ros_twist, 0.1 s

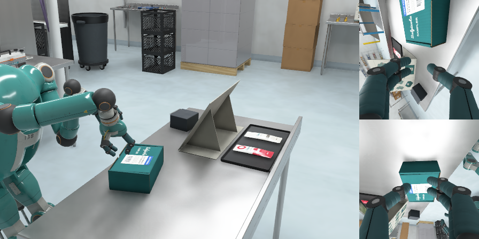R 633 -226 207, 3 38 -92, -100 -4 -5, 30, tips 0 -24 145, 12 23 147, -12 23 147. L 492 88 178, 77 9 -63, -64 10 -77, 30, tips 0 24 145, 12 -23 147, -12 -23 147. Base. Camera 1084 -1325 797, -20 91 -37, 98 22 1

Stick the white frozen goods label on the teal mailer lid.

finished: true
